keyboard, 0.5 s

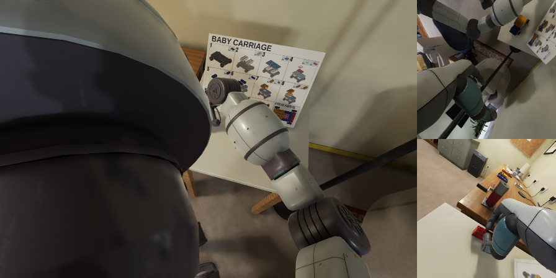R -80 662 420, -5 100 1, -97 -5 23, 1, tips 24 41 133, 27 72 136, 9 54 88. L 365 37 379, 84 44 32, 9 -69 71, 53, tips 22 -8 153, 21 -108 154, 9 -54 93. Base. Head 67 62. Camera 1444, 0 88 48, 100 0 0

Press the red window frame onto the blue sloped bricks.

R> d6 r18 s2 x1 thumb -1 2 -2 index 0 -2 -2 middle 0 0 -5
